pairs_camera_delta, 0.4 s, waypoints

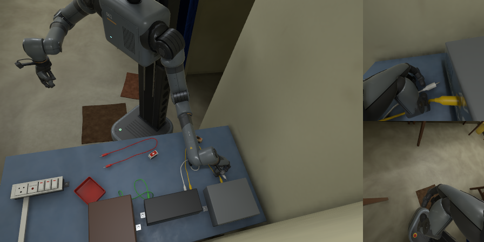R -645 -167 1047, 26 81 52, -68 -23 70, 6, tips 17 30 108, 25 62 109, 6 44 75, -13 40 67. L 207 278 1120, -3 79 61, -75 38 -53, 6, tips 18 -30 108, 25 -62 108, 6 -44 75, -13 -40 66. Base. Camera 1049, 15 -53 -83

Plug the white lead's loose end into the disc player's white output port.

R: position x=+1 y=+1 z=-1 rotation rx=+0.1 ry=+0.0 rz=+0.0 grip=-1 thumb thumb_x=+0 thumb_y=+0 thumb_z=+0 index index_x=+0 index_y=+0 index_z=+0 middle middle_x=+0 middle_y=+0 middle_z=+0 ring ring_x=+0 ring_y=+0 ring_z=+0 | L: position x=-1 y=+2 z=+1 rotation rx=+0.3 ry=-0.2 rz=+0.1 grip=-6 thumb thumb_x=+0 thumb_y=-4 thumb_z=+0 index index_x=-1 index_y=+5 index_z=+1 middle middle_x=+0 middle_y=+0 middle_z=+0 ring ring_x=+0 ring_y=+0 ring_z=+0 | base forward=+0 left=+0 turn_left=+0.0
